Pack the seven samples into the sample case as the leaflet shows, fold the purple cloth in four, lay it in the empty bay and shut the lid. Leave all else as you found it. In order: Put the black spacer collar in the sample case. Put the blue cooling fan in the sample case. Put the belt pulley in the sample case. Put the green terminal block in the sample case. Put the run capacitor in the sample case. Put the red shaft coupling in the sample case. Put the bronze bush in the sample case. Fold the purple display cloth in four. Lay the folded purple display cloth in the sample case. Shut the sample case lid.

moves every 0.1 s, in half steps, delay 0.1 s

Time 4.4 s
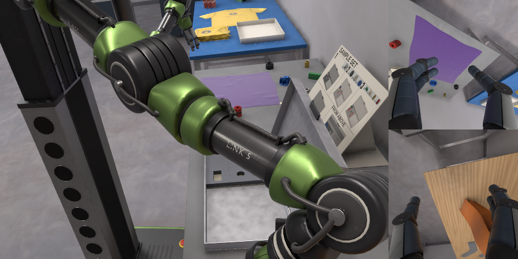C532 R504624321500600500598500481126t500425646i512574647m488574647e467552387 L491632649520598506471500596057t500538645i512464646m488464646e441614569

B497576428
B498575429
B498573430
B498571432
B497568435
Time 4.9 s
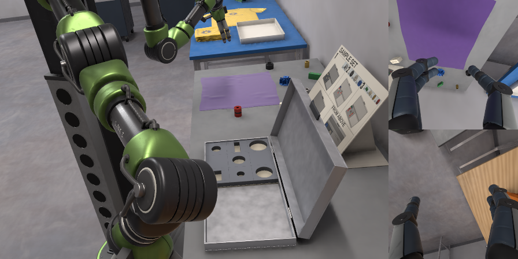C532 R461624340500600500590500457126t500425646i512574647m488574647e442552413 L531632661520598501496500600057t500538645i512464646m488464646e462614596

B497564439
B498559444
B498553449
B498546456
B497538463
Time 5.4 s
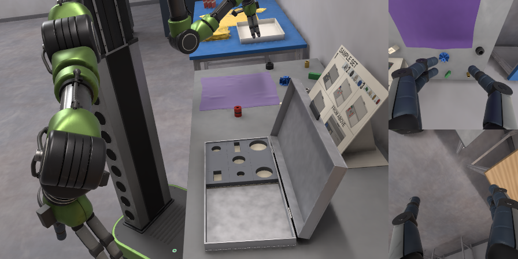C532 R431623363500600500580500440126t500425646i512574647m488574647e427552437 L565632663520598497516500599057t500538645i512464646m488464646e483614612

B498531470
B498523478
B499515486
hold
hold
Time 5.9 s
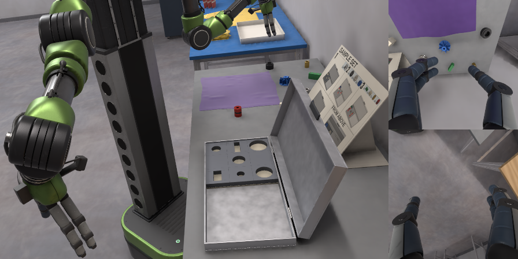C532 R420623374500600500574500433126t500425646i512574647m488574647e423552446 L579632662520598495524500597057t500538645i512464646m488464646e491614617

hold
hold
hold
hold
hold
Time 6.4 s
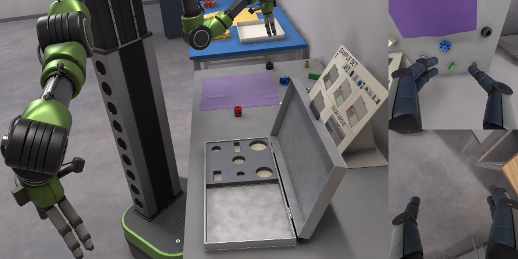C532 R420624373500600500574500433126t500425646i512574647m488574647e423552446 L578632661520598495524500597057t500538645i512464646m488464646e491614617

hold
hold
hold
L500520522501504503500
L501544544503510507500
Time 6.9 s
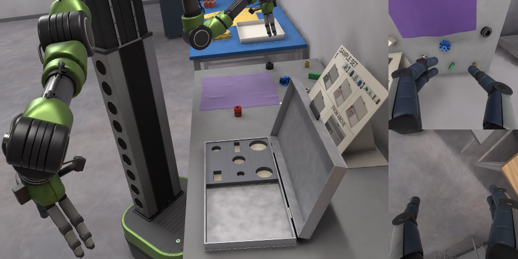C532 R420624373500600500574500433126t500425646i512574647m488574647e423552446 L578632662520598495524500597057t500538645i512464646m488464646e491614617

L503576573502516511500
L505594591504522515500
L505606603504524515500
L505610605507526515500
L503610604508524513500
